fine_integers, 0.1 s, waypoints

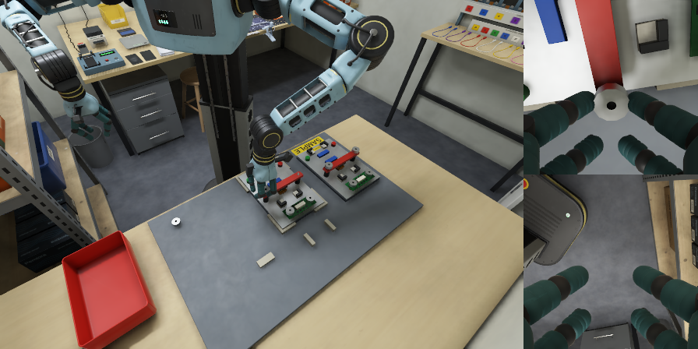R 324 -256 192, -7 -6 -100, 61 -79 0, 31, tips 19 -23 131, 19 24 131, -19 24 131, -19 -23 131. L 338 285 89, 5 -6 -100, 76 65 0, 20, tips 19 18 131, 19 -18 131, -19 -13 129, -19 14 129. Base. Camera 810 428 716, -64 -19 -75, -27 96 -1
32385,-25644,19249,29445,9995,-1354,3083,1890,-2337,13061,1857,2366,13054,-1857,2352,13103,-1857,-2349,13094,33806,28497,8915,12879,27855,-526,2028,1869,1847,13055,1857,-1801,13070,-1857,-1337,12918,-1857,1370,12923,0,0,0

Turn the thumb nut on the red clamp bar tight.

32358,-25655,19308,29414,10165,-1346,3104,1871,-2416,13066,1857,2344,13054,-1857,2303,13086,-1857,-2289,13077,32482,28067,8965,22997,20607,-939,528,1869,933,12853,1857,-484,12667,-1857,-645,12668,-1857,617,12674,-29,27,-8
